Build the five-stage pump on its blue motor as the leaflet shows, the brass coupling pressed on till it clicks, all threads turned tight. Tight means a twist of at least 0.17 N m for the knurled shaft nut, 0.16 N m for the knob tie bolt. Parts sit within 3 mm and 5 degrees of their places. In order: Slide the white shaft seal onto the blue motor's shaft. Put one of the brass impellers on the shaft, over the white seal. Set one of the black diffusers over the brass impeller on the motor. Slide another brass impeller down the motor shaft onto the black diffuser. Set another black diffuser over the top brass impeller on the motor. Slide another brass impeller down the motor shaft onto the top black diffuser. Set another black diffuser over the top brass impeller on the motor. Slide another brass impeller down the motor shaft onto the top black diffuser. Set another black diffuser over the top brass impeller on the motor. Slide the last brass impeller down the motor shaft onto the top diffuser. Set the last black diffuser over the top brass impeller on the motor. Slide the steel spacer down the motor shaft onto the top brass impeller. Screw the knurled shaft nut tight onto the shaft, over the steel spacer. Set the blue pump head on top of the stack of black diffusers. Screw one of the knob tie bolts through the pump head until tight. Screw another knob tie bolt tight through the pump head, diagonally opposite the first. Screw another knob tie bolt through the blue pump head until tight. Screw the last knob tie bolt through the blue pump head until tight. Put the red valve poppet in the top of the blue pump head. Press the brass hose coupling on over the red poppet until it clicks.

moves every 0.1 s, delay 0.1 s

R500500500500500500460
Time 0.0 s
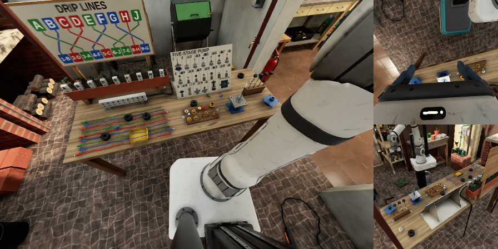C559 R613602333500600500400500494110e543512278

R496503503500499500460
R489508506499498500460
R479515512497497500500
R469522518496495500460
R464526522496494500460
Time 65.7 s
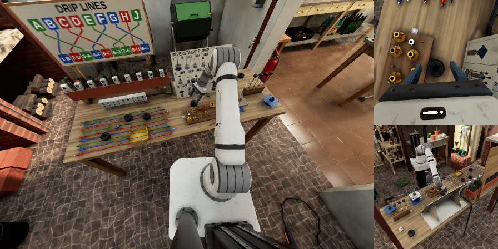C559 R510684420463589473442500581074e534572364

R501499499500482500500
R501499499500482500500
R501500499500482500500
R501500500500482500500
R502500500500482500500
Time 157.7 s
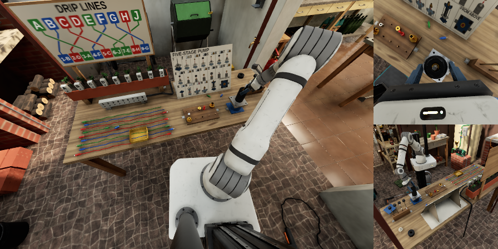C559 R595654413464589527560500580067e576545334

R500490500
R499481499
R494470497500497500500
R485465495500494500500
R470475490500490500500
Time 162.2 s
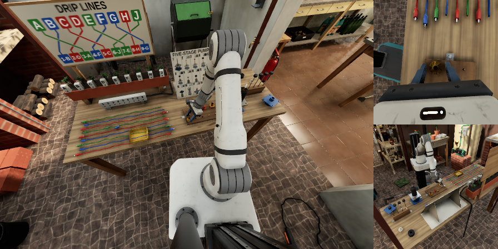C559 R502691380458589482461500592047e530553352

hold
R500500500500500500496
hold
R500499500500500500496
hold
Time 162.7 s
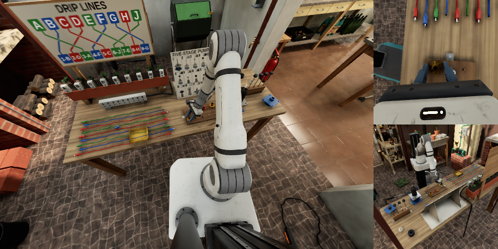C559 R502691380458589482461500592039e530553353

R500500500500500500496
hold
R500500500500500500496
hold
R500500499500500500496
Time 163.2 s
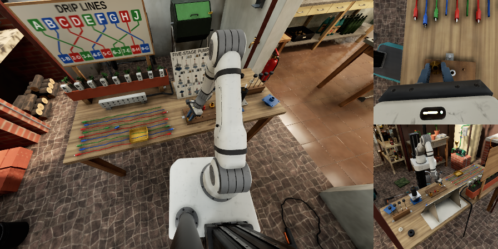C559 R502691380458589482461500592027e530553353

hold
R500499500500500500496
hold
R500500500500500500496
hold
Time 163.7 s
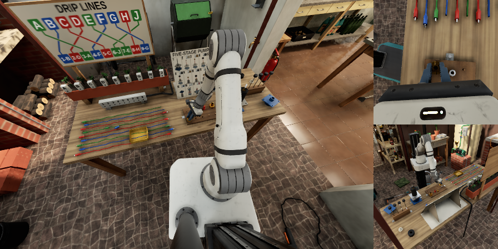C559 R502691380458589482461500592018e530553352

R500500500500500500496
R500497500
R500491500
R500487499
R500486499
R500488500
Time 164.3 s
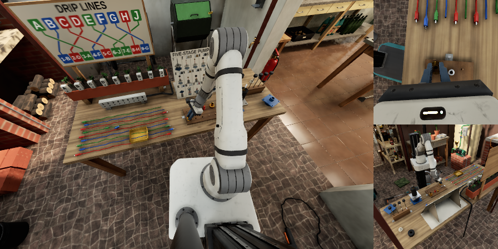C559 R502687380458589482461500592017e530549350

hold
hold
hold
hold
R505493501500502500500
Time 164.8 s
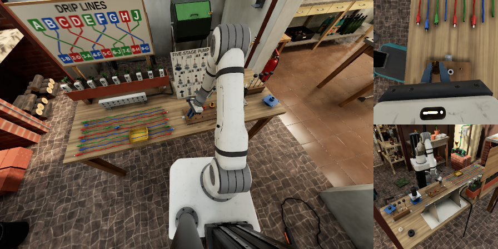C559 R502685380458589482461500592017e530548349

R511485504500505500500
R520477507500508500500
R528472510500510500500
R534470512500512500500
R537470513500513500500
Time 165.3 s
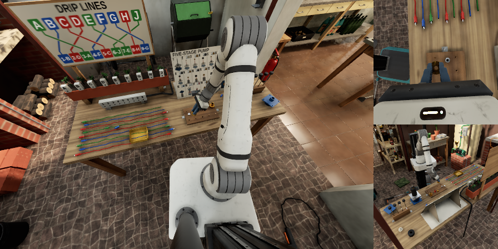C559 R514672385456589489476500597017e538540342

R538470514500513500500
R539471514500513500500
R539472514500513499500
R539472514499513499500
R540473514499513500500
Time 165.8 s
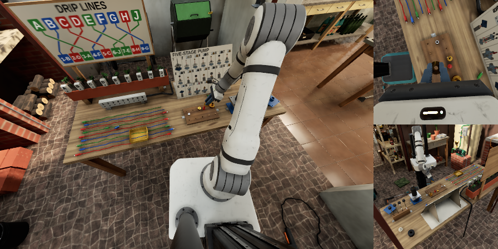C559 R535656393455589500501500600017e549533332

R541474515500512500500
R541474515501512500500
R541474515500513500500
R541474514500513500500
R542475515500513499500
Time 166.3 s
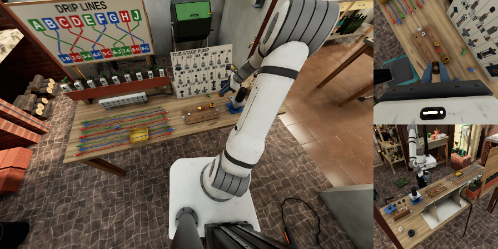C559 R557642401456589511525500597017e557531326

R542476515500513499500
R543478515500513500500
R544479516500513500500
R544481516500513500500
R543486515500512500500
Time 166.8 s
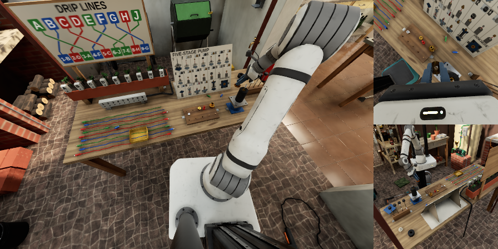C559 R581630409460589521548500588017e565533325

R540492514500511500500
R528502510500509500500
R515508505501506499500
R506507502501503499500
hold
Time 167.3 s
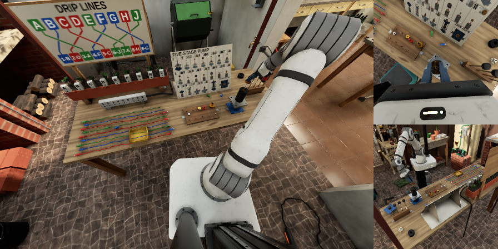C559 R594631414463589527559500580017e571537327

hold
hold
R499505499
R499510499
R499513500
R499514500
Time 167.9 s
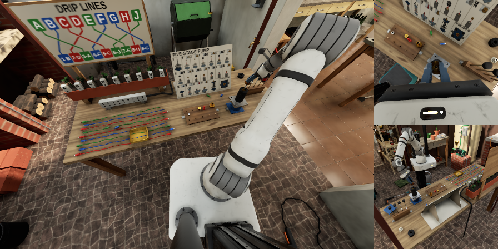C559 R594634414464589527560500580017e572538328

R500515500
R500515500
R500515499
R500515499
R500513500
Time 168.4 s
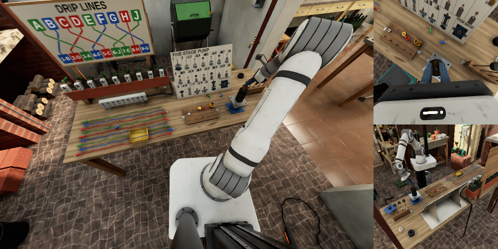C559 R594642414464589527559500580017e573541331

R500510500
R500505500
hold
R500500500
hold
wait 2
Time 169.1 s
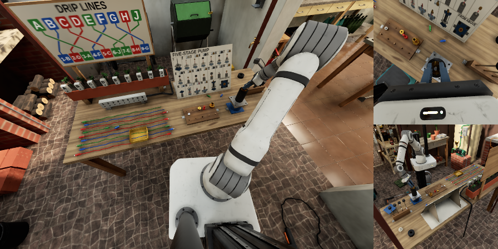C559 R594646414464589527559500580017e574542332

R500500500500500500540
R500500500500500500540
R500500500500500500540
R500500500500500500540
R500500499500500500540
R500500499500500500539
R500499500
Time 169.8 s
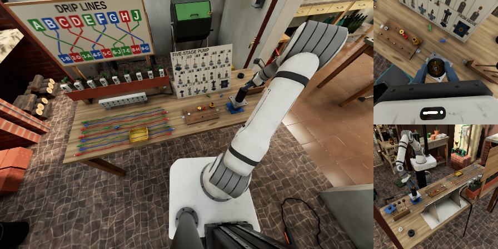C559 R594646414464589527559500580053e574542332

hold
hold
hold
R500495500
R499486499
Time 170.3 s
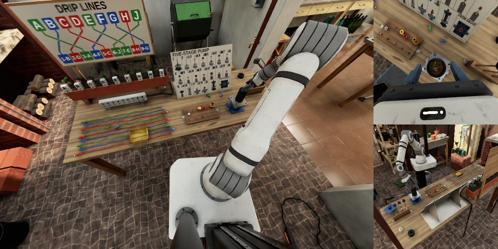C559 R594645414464589527559500580074e574541331

R493477496500499500500
R482470492
R469473486500498500500
R458484481
R452495479500498500500
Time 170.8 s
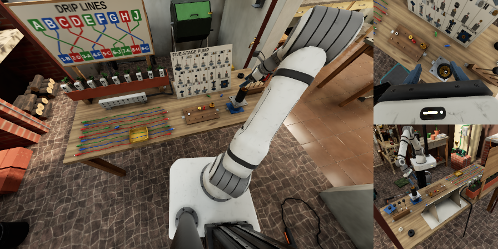C559 R581633408463589527558499582074e564531323

R450503478
R450508478499498501500
R451511478499498501500
R452513479500498500500
R452515479500498500500
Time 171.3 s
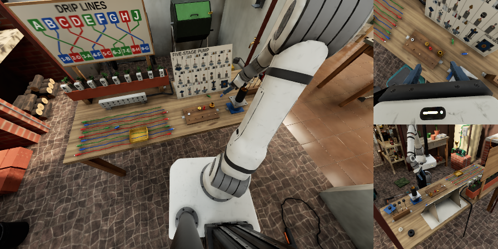C559 R554637396462589525555500584074e552523315

R453516479500498500500
R454518479500498501500
R453519479500498501500
R453520479
R454521480500498500500
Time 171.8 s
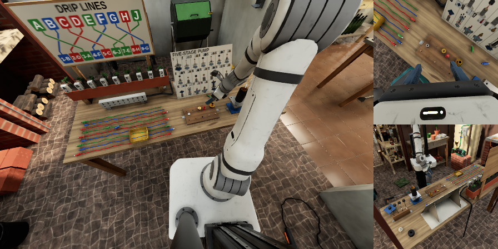C559 R529648385461589524552500585074e542521314

R456522481
R457524481500498501500
R459525482
R467522486500499500500
R479518490500499500500
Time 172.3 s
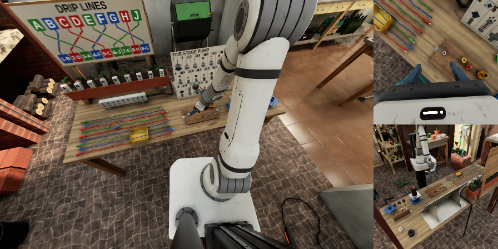C559 R507660375461589523550500587074e533524320

R489511495
R497505498
hold
hold
hold
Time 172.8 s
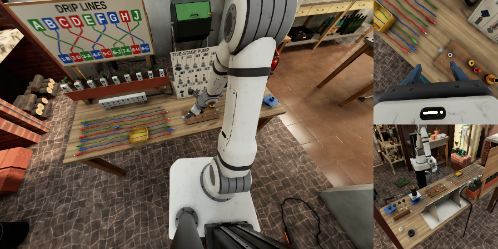C559 R504664373461589523549500587074e531526323

B500500498
B500500491
B500500479
B500500465
B500500452
R501500501 B500499440
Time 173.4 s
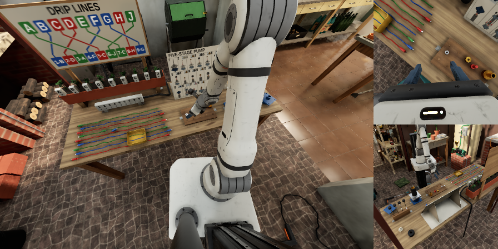C559 R504664373461589523549500587074e531526323

B500499427
B500498416
R501500500 B500498406
B501496399
B501495394
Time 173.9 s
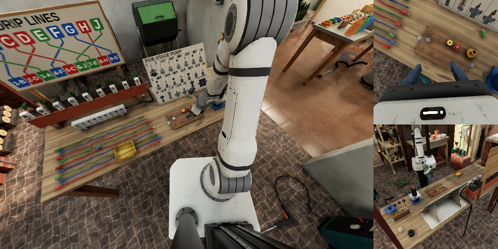C559 R504663374461589523549500587074e531526323

R501501501 B499495389
R500500499 B499493385
B502488393
B501489395
B500489395
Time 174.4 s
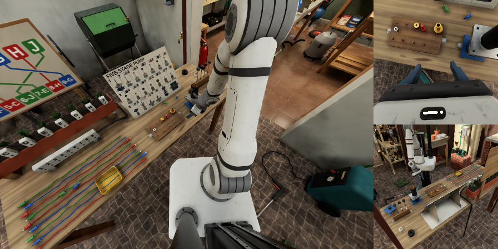C559 R504664373460589522549500587074e528526322

R498498497 B503484407
B502484418
B498486423
R496498496 B499482435
B499480446
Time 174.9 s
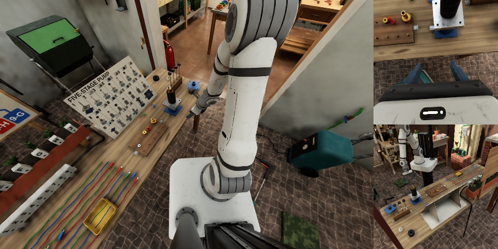C559 R505663374461589523549500587074e532526323

B498481453
B498480463
R500500500
B501478488
R498499499 B507478490
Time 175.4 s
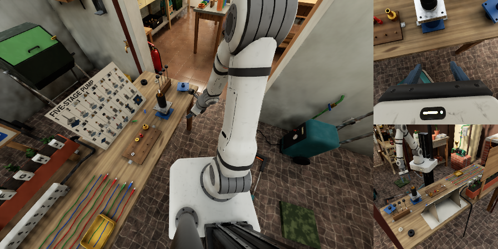C559 R504664374461589523549500587074e531526323

B513477496
B519478502
B525479502
B530479500
B534479499
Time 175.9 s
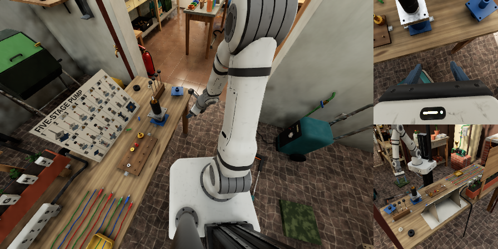C559 R504663374461589523549500587074e531526323

B538479496
B542479494
B545480492
B547480490
B548480489
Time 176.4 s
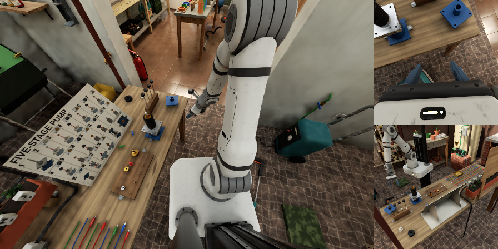C559 R504663374461589523549500587074e531526323

B548480488
B548480488
B546479488
B543479490
R500500499 B539479493
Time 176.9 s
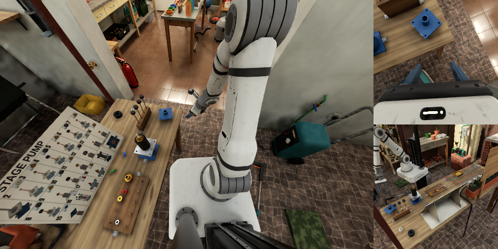C559 R504664374461589522549500587074e531526322

B535479495
B531478497
B526478500
B519478504
B513477508
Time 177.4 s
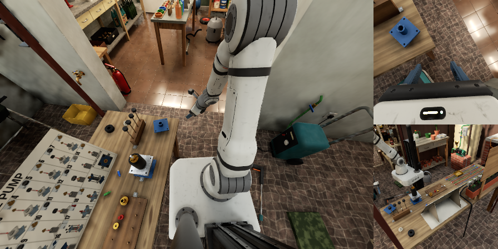C559 R504664373460589522549500587074e531526322

B506477511
hold
hold
R499499499
hold
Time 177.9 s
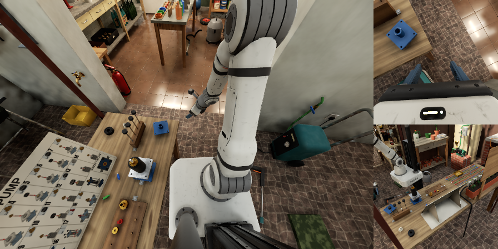C559 R504664374461589523549500587074e531526323

R500500500
hold
hold
hold
hold
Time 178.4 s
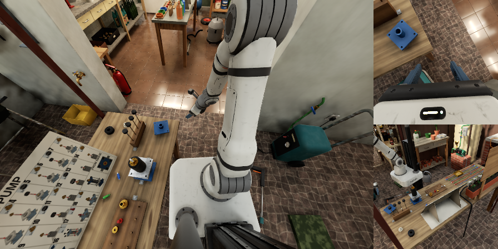C559 R504664373461589523549500587074e531526322

hold
R496492500500499500500 B500500500
R489484500500497500500
R475479499500495500500
R464475495500493500500
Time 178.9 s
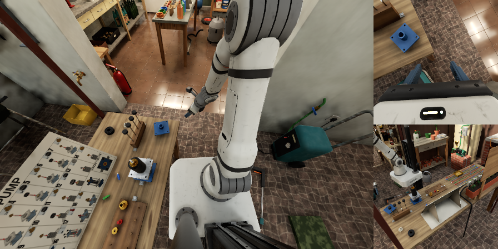C559 R498658373460589521546500589074e529523317

R456476495500493500500
R452480496500493500500
R449482495500492500500
R448484494499492500500
R448487496499492501500
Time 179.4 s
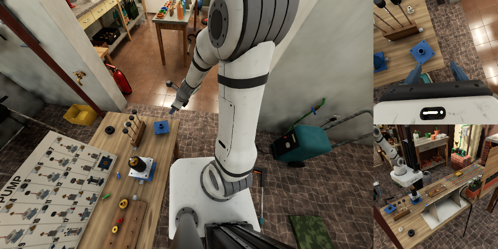C559 R472647371458589515533499594074e519520309

R448488496500492501500
R447490495500492501500
R447491495500492500500
R447493495500493500500
R447494495500493501500
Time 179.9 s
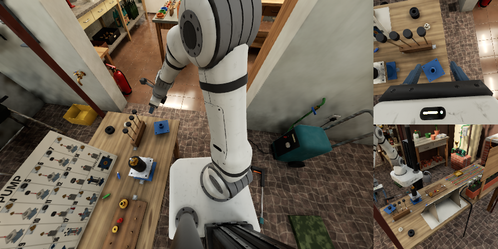C559 R443642367456589509519500598074e508523309

R446496495500492501500
R446498495500492501500
R446500496500492500500
R446502496500492500500
R446505495500492501500
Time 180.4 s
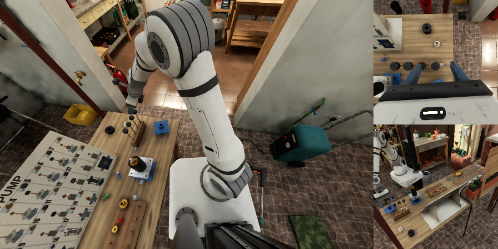C559 R413641365456590502504499600074e493531313

R447507495500492501500
R448509496500492501500
R448513496500493501500
R449518495500493501500
R451522496500492501500
